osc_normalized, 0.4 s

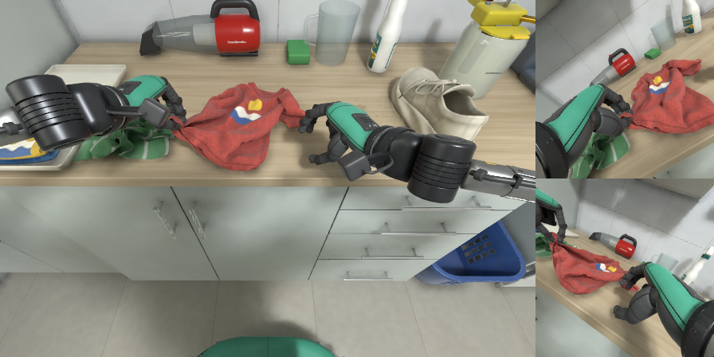R 470 -80 954, 34 42 -84, 87 20 45, 42, tips 15 18 124, 24 75 125, 6 76 125, -10 40 66, -22 39 59. L 509 173 970, 32 -17 -93, -93 10 -34, 0, tips 15 -41 123, 24 -53 125, 5 -53 124, -10 -43 56, -22 -42 51. Base. Head 0 46. Camera 132 0 1291, 60 0 -80, 0 -100 0

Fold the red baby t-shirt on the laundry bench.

[0.000, 0.000, 0.000, 0.000, 0.000, 0.000, 0.12, 0.000, 0.000, 0.000, 0.000, 0.000, 0.000, 0.000, 0.000, 0.000, 0.000, 0.000, 0.000, 0.000, 0.000, 0.000, -0.002, 0.050, -0.001, 0.000, 0.000, 0.000, 1.00, 0.000, 0.000, 0.000, 0.000, 0.000, 0.000, 0.000, 0.000, 0.000, 0.000, 0.000, 0.000, 0.000, 0.000, 0.000, 0.000, 0.000, 0.000, 0.000, 0.000]
